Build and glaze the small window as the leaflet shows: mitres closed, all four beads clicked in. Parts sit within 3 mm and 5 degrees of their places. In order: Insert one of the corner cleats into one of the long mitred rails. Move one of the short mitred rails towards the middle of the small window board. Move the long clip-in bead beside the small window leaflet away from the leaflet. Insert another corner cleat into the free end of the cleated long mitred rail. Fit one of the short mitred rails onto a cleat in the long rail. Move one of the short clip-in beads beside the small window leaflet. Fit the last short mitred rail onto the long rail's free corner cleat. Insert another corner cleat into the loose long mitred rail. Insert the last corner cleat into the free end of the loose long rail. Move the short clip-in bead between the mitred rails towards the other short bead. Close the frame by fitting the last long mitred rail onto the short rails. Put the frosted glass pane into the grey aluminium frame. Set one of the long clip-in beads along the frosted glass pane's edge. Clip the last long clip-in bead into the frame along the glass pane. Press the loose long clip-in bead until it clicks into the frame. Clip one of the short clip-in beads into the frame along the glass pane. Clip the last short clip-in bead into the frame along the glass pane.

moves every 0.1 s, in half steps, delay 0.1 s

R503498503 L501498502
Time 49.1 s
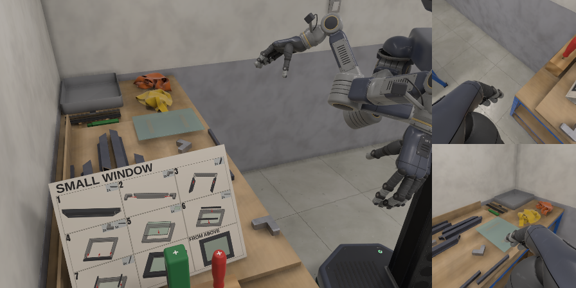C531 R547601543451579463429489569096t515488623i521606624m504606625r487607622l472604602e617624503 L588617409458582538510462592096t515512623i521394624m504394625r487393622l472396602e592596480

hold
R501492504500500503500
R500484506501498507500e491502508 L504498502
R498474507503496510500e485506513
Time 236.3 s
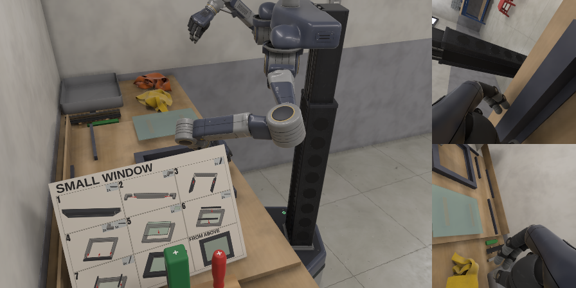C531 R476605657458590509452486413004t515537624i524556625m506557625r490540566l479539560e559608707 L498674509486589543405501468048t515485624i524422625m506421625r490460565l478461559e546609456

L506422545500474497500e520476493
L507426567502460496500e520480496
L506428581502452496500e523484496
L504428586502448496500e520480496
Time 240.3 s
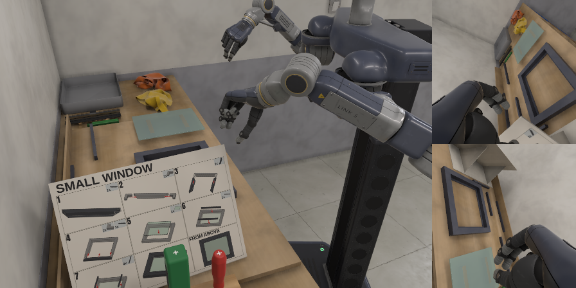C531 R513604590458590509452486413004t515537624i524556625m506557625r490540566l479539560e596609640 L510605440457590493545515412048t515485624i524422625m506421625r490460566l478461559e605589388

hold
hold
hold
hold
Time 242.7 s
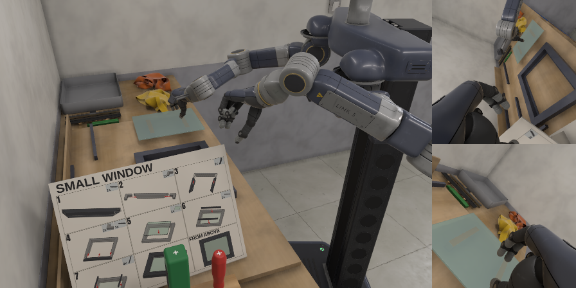C531 R460653564486593533450465579033t515523624i524571625m506571625r490540566l479539560e523613592 L510605441458590493545514412048t515485624i524422625m506421625r490460566l478461559e605589389

R479532491500526506500
R496512498500510503500
hold
hold
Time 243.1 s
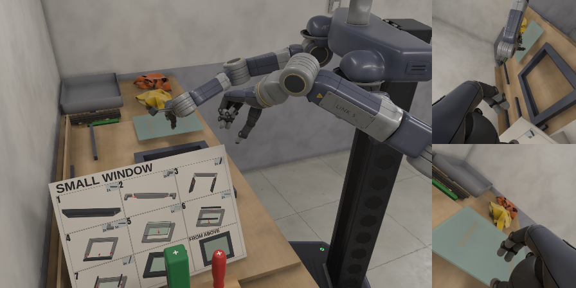C531 R455661561488593535469463588033t515523624i524571625m506571625r490540566l479539560e520615578 L510605441458590493545514412048t515485624i524422625m506421625r490460566l478461559e605589389

hold
hold
hold
R500500503
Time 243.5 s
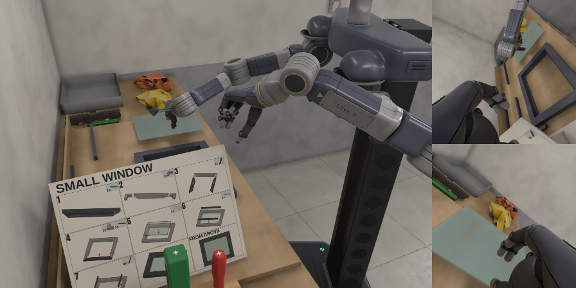C531 R455661561488593535469463588033t515523624i524571625m506571625r490540566l479539560e520616579 L510605441458590493545514412048t515485624i524422625m506421625r490460566l478461559e605589389

hold
hold
R503520497514500504500
R506540495529500510500
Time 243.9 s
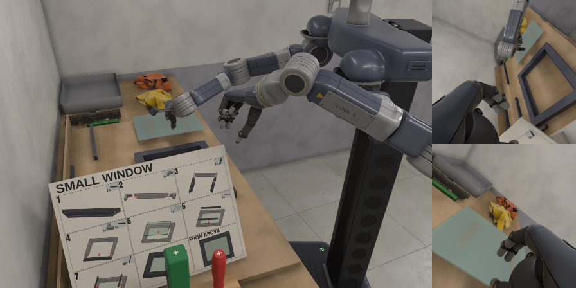C531 R455661561488593535469463588033t515523624i524571625m506571625r490540566l479539560e520616578 L510605441458590493545514412048t515485624i524422625m506421625r490460566l478461559e605589389

R506548492534500513500
R506548495534500513500
R504546502530500511500
R502538512526500509500
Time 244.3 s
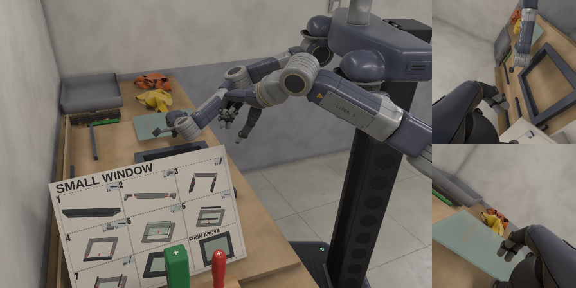C531 R455671561481580556473441576033t515523624i524571625m506571625r490540566l479539560e522622567 L510605441458590493545514412048t515485624i524422625m506421625r490460566l478461559e605589389

R496520524515500506500
R493506532
R491502536
R494502534
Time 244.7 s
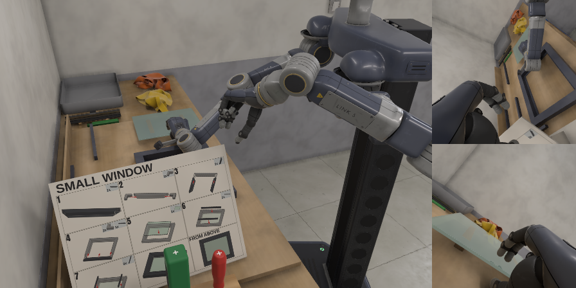C531 R454676565477572566477430568033t515523624i524571625m506571625r490540566l479539560e524626562 L510605441458590493545514412048t515485624i524422625m506421625r490460566l478461559e605589389

R498500520
R501500507
hold
hold
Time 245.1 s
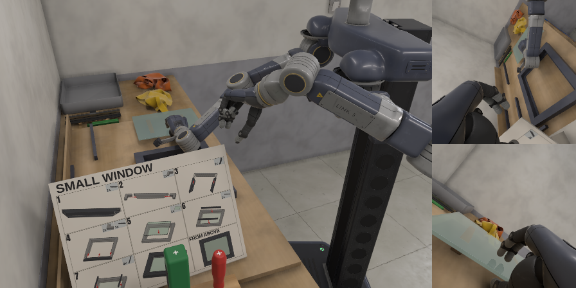C531 R453676570477572566476431568033t515523624i524571625m506571625r490540566l479539560e524626565 L510605441458590493545514412048t515485624i524422625m506421625r490460566l478461559e605589389

Rt500504500i500496500m500496500
Rt500505500
Ri500495500m500495500
Rt500504500i500495500m500495500
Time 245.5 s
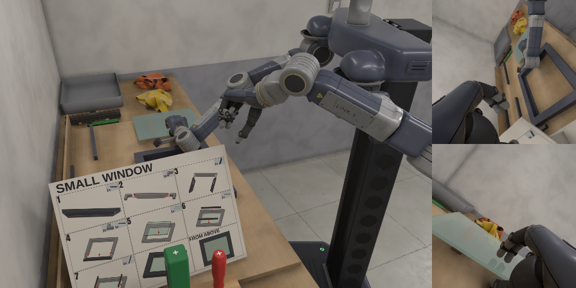C531 R452676569477572566476431568027t515526624i524569625m506568625r490540566l479539560e524626565 L510605441458590493545514412048t515485624i524422625m506421625r490460566l478461559e605589389

Rt500504500i500495500m500495500
Rt500499500i500495500m500498500
Ri500495500m500501500
Rt500504499i499499500m500497499
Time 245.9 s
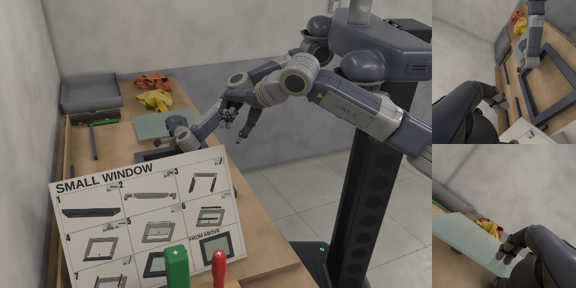C531 R453676569477572566477430568022t515527625i524563626m506565626r490540566l479539560e524626565 L510605441458590493545514412048t515485624i524422625m506421625r490460566l478461559e605589389

Rt501510498i499498499m500496499r500500498l500500498
Rr500500497
Ri499497499m500496499l500500497
Rt500508498i499496499m500494498r500500498
R503494503t500509498r500501498l501501498
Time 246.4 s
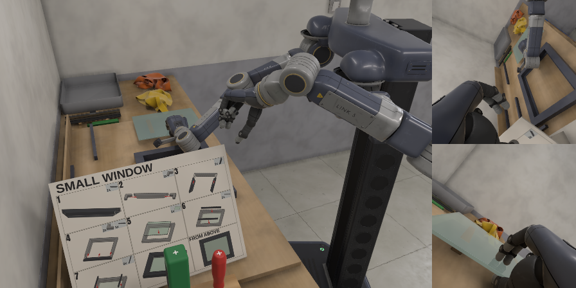C531 R453676569477572566477430568019t516529624i524563625m506565626r490540563l479539558e524626565 L510605441458590493545514412048t515485624i524422625m506421625r490460566l478461559e605589389

R501474504t500510498i500496499m499493498r500501498l501501498
R501452507t500511497m499493497r500501498e488472526
R499434514t501512497i500496499r499501498l500500498
R497426521t501511497i499495499m500496499r499501498
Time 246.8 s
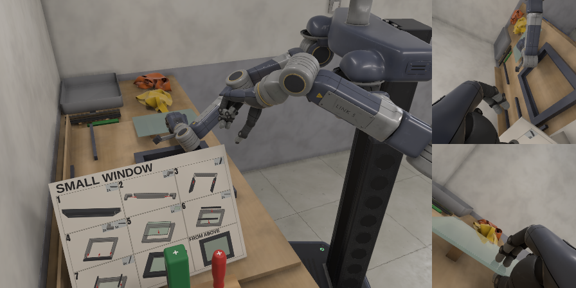C531 R452671570477572566476430568012t515533624i523560625m506560624r491541561l479540555e523624568 L510605441458590493545514412048t515485624i524422625m506421625r490460566l478461559e605589389

R495424528497500500500t501510497i499496499m500497500r500501498l500501498
R491428533494500500500t501510497i499495499m500497500r500501498
R489432540489502496500t501512496i500495498m500496498r500501498l500501498
R487436547482502494500t501513495i500495498m500495498r500501498e498456551
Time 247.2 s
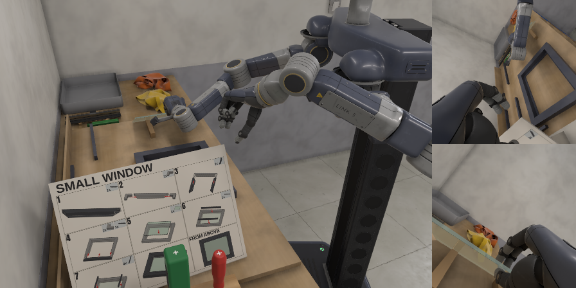C531 R451656575477573564476432569003t516538622i523556624m506556623r490542559l479541553e521616578 L510605441458590493545514412048t515485624i524422625m506421625r490460566l478461559e605589389

R485440554476500494500t501514495i499494498m500495498e503454557
R485446560472500492500r500500498e508458556
R483452564470500492500t501514495l500500499
R481460565468500490500m500495498
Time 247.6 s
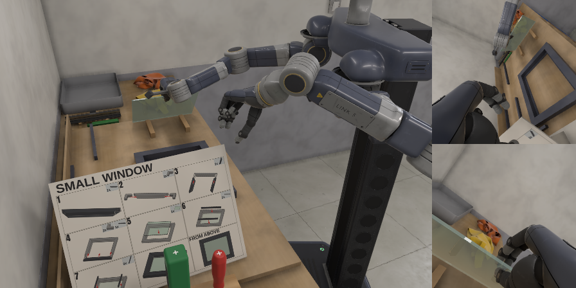C531 R447644586483584551473446580001t516539623i523555624m506555623r490543557l478541552e521606591 L510605441458590493545514412048t515485624i524422625m506421625r490460566l478461559e605589389

R481466565470500489500t501515495m500494498
R483472564471500490500i499494498
R485478563472500492500i499493498
R485482560474500493500m499493497
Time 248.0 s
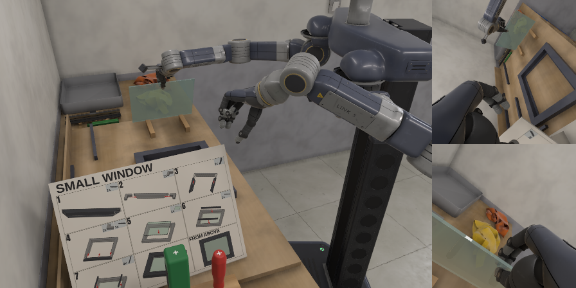C531 R442636599490595530469469590000t515540623i523555624m507555624r490542556l478541551e524601599 L510605441458590493545514412048t515485624i524422625m506421625r490460566l478461559e605589389

R487480553476500494500
R489474546479500494500
R495462525487500497500t502516494i499491497m499491496
R501448504e497466497
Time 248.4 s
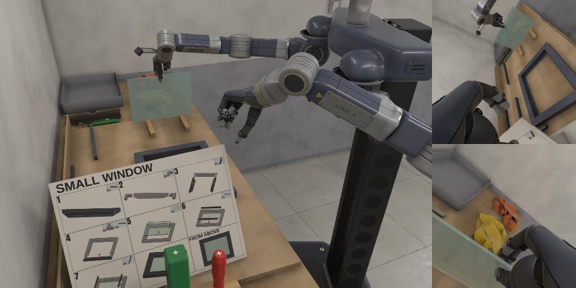C531 R439633610497599511468488594000t515540623i523555625m506556624r490542556l478541551e525597602 L510605441458590493545514412048t515485624i524422625m506421625r490460566l478461559e605589389

R505440493501498502500
R508440488501494502500
R510458463501482502500
R514476436501470502500
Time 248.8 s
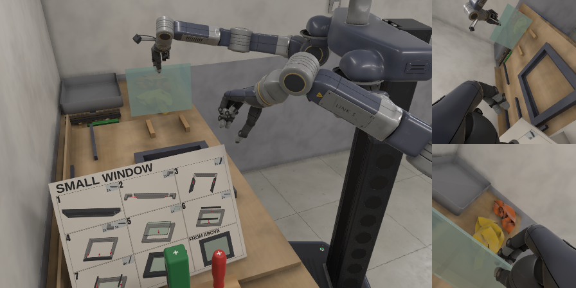C531 R439622609496599509466490593000t516540623i524555625m506555624r490542556l478541551e524591602 L510605441458590493545514412048t515485624i524422625m506421625r490460566l478461559e606589389

R516486416500462500500
R518490409500458500500e507508512
R518494406500456500500e504504507
R521494410500456500500e505510506
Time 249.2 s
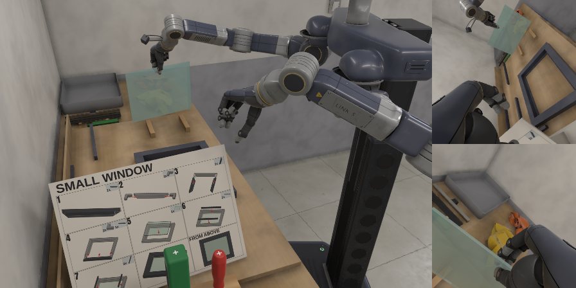C531 R442620590493599509438489578000t516540624i524555625m506554624r490542556l478541551e527593606 L510605441458590493545514412048t515485624i524422625m506421625r490460566l478461559e606589389

R519494411500456500500e500508500
R516494411500456500500e496504495
R518494409499456498500e494506490
R518492406499458498500e494506490
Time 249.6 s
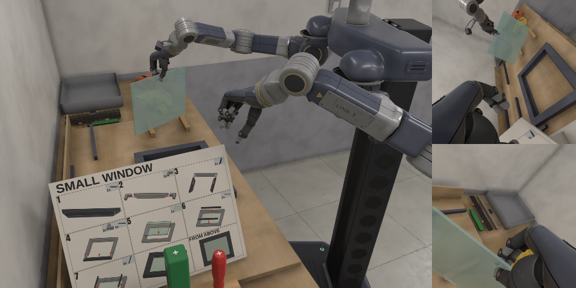C531 R445620572491599507418489556000t516540624i524555625m506554624r490542556l478541551e527594606 L510605441458590493545514412048t515485624i524422625m506421625r490460566l478461559e605590389

R517492408498458501500e493506485
R519496411500456500500e490510482
R518492409498456501500e490504482
R519498411499456498500e488508476
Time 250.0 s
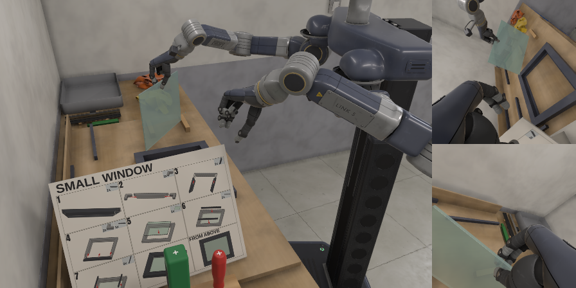C531 R449620549489599503403489522000t516539624i524555625m506554624r490542556l478541551e525596602 L510605441458590493545514412048t515485624i524422625m506421625r490460566l478461559e606589389

R516494411500456500500t500517493e488504476
R518494409498458501500e488502476
R519496411498458501500e487504472
R518492412498456501500e485508463
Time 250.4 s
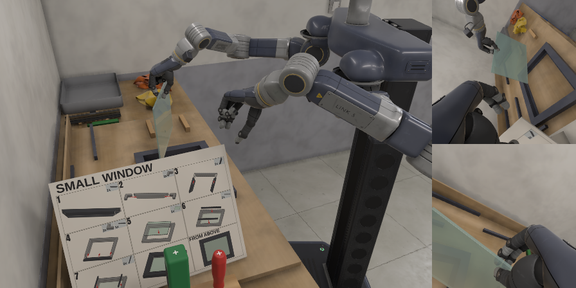C531 R453620529489599499401489489000t516540624i524555625m506554624r490542556l478541551e522597596 L510605441458590493545514412048t515485624i524422625m506421625r490460566l478461559e605589389

R518496412500456500500e485508460
R518498412500458500500e486500462
R517496418497460500500
R515496427497464500500
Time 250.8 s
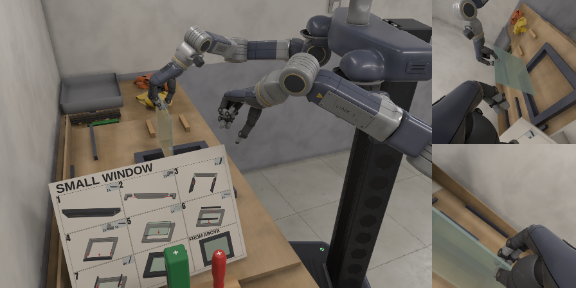C531 R456621511490599497409490461000t516539624i524555625m506554624r490542556l478541551e520598589 L510605441458590493545514412048t515485624i524422625m506421625r490460566l478461559e606589389

R512496443500472500500
R511494460500480500500
R507494481498488501500
hold
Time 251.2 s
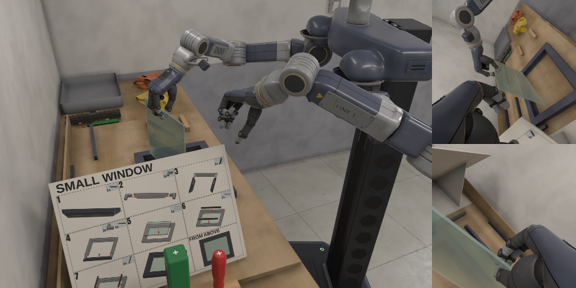C531 R458621497492600495419490442000t516539624i524555625m506554624r490542556l478541551e518599582 L510605441458590493545514412048t515485624i524422625m506421625r490460566l478461559e606589389

hold
hold
L504498502
hold
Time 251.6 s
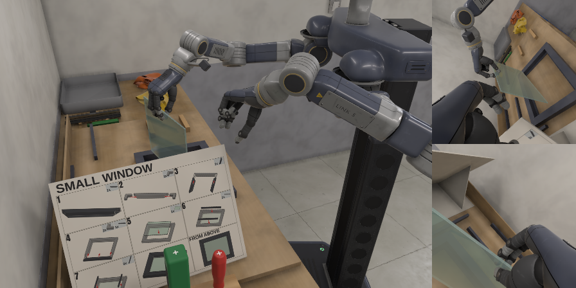C531 R459621496491599494421489440000t516539624i524555625m506554624r490542556l478541551e518599582 L510605441458590493545514412048t515485624i524422625m506421625r490460566l478461559e605589389

R506492500
hold
hold
hold
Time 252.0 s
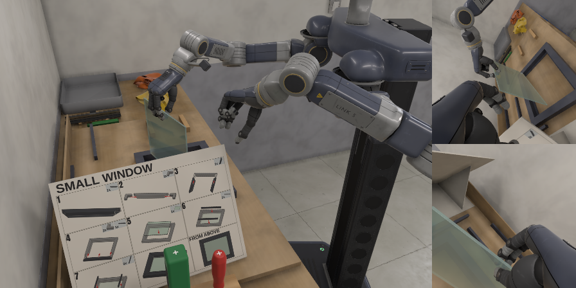C531 R459621496491599494421489440000t516539624i524555625m506554624r490542556l478541551e518599581 L510605441458590493545514412048t515485624i524422625m506421625r490460566l478461559e606589389

R501488510500496500500
R500486516500494500500
R500498513498494501500
R504516507e502512506
